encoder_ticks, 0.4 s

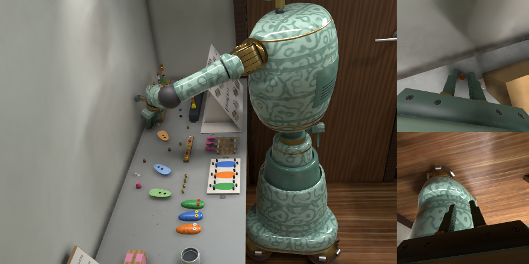R joints 6 36 -79 44 -81 27 -156, 53 -325 470, -23 30 -93, -80 -60 1, 30. L joints 69 53 -88 84 75 -62 64, 562 361 816, 36 4 -93, 9 -100 -1, 25. Torso joints 341. Base. Camera -776 1351 1866, 59 -58 -56, -75 -66 -11
2121,2453,1155,2554,1125,2351,272,30,2837,2652,1042,3000,2896,1348,2774,25,341,0,0,2048

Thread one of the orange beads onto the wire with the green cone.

2121,2453,1155,2554,1125,2351,271,30,2837,2652,1042,3000,2896,1348,2774,0,341,0,0,2048
